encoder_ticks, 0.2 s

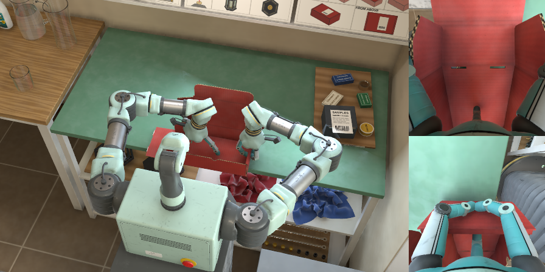R joints 85 34 -90 104 -129 107 64, 483 -149 31, 0 -1 -100, -88 47 0, 4, tips 0 -10 141, 6 0 139, -13 7 142. L joints 86 18 -95 97 -139 122 68, 476 90 23, -1 24 -97, 86 49 12, 142, tips 0 109 127, 96 -55 128, -96 -55 128. Torso joints 265. Base. Camera -618 -270 1553, 59 16 -79, 25 -97 -1
3017,2439,1019,3236,581,3265,2778,4,0,-10,141,6,0,139,-13,7,142,3028,2251,969,3156,469,3434,2826,142,0,109,127,96,-55,128,-96,-55,128,265,0,0,2048

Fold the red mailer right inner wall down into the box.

3018,2438,1019,3234,582,3265,2776,0,0,-4,139,-3,-1,136,1,-1,135,3026,2243,956,3146,471,3438,2816,142,0,107,129,97,-56,127,-93,-56,129,264,0,0,2048
